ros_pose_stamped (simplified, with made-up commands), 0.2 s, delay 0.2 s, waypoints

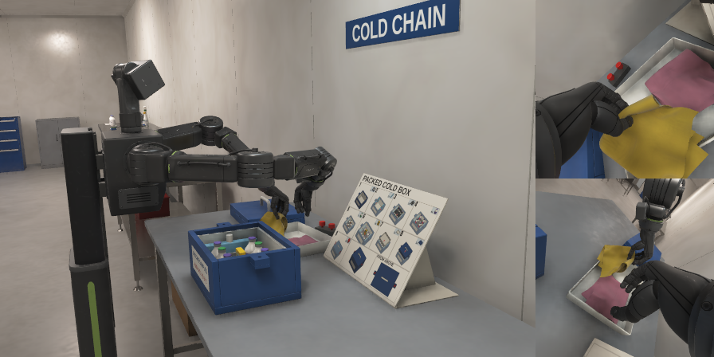R 558 -156 152, 0 1 -100, -11 99 1, 34, tips 13 16 104, 17 63 105, 4 63 105, -10 63 103, -23 65 92. L 540 27 93, -12 -1 -99, -99 -11 12, 1, tips 13 -36 102, 18 -49 104, 4 -49 104, -10 -46 103, -23 -47 91. Base. Camera -74 -1621 563, 33 93 -18, 94 -34 -4
right_pose: {position: {x: 0.5580, y: -0.1560, z: 0.1523}, orientation: {x: 0.055, y: -0.998, z: -0.003, w: 0.002}}
right_gripper: {position: 0.0341}
right_thumb: {thumb_x: 0.0125, thumb_y: 0.0159, thumb_z: 0.1043}
right_index: {index_x: 0.0174, index_y: 0.0628, index_z: 0.1052}
right_middle: {middle_x: 0.0036, middle_y: 0.0625, middle_z: 0.1050}
right_ring: {ring_x: -0.0105, ring_y: 0.0625, ring_z: 0.1025}
right_little: {little_x: -0.0233, little_y: 0.0649, little_z: 0.0920}
left_pose: {position: {x: 0.5397, y: 0.0265, z: 0.0926}, orientation: {x: 0.743, y: -0.667, z: -0.040, w: 0.046}}
left_gripper: {position: 0.0007}
left_thumb: {thumb_x: 0.0133, thumb_y: -0.0356, thumb_z: 0.1019}
left_index: {index_x: 0.0181, index_y: -0.0492, index_z: 0.1043}
left_middle: {middle_x: 0.0039, middle_y: -0.0485, middle_z: 0.1041}
left_ring: {ring_x: -0.0101, ring_y: -0.0463, ring_z: 0.1026}
left_little: {little_x: -0.0231, little_y: -0.0474, little_z: 0.0914}
base: {forward: 0.0000, left: 0.0000, turn_left: 0.000}

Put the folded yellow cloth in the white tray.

right_pose: {position: {x: 0.5576, y: -0.1565, z: 0.1523}, orientation: {x: 0.055, y: -0.998, z: -0.003, w: 0.002}}
right_gripper: {position: 0.0342}
right_thumb: {thumb_x: 0.0126, thumb_y: 0.0160, thumb_z: 0.1042}
right_middle: {middle_x: 0.0037, middle_y: 0.0624, middle_z: 0.1050}
right_ring: {ring_x: -0.0105, ring_y: 0.0626, ring_z: 0.1025}
right_little: {little_x: -0.0233, little_y: 0.0651, little_z: 0.0920}
left_pose: {position: {x: 0.5743, y: 0.0306, z: 0.0730}, orientation: {x: 0.741, y: -0.667, z: -0.052, w: 0.057}}
left_gripper: {position: 0.0000}
left_thumb: {thumb_x: 0.0138, thumb_y: -0.0415, thumb_z: 0.0996}
left_index: {index_x: 0.0177, index_y: -0.0438, index_z: 0.1025}
left_middle: {middle_x: 0.0035, middle_y: -0.0475, middle_z: 0.1037}
left_ring: {ring_x: -0.0100, ring_y: -0.0459, ring_z: 0.1024}
left_little: {little_x: -0.0230, little_y: -0.0478, little_z: 0.0914}
base: {forward: -0.0003, left: 0.0009, turn_left: 0.000}
